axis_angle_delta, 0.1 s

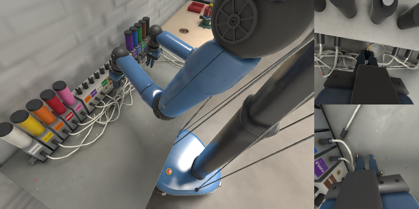R 483 -221 905, 15 -3 -99, -99 -7 -15, 17. L 546 41 907, 28 1 -96, 3 -100 0, 14. Base. Camera 99 460 1507, 25 -55 -80, -88 -47 5

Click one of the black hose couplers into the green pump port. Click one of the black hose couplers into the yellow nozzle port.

right position: 0.0 0.0 0.0
left position: 0.4 0.1 0.0; rotation: -0.52 0.20 0.83 0.1; gripper: 0.0
base: 0.0 0.0 0.0
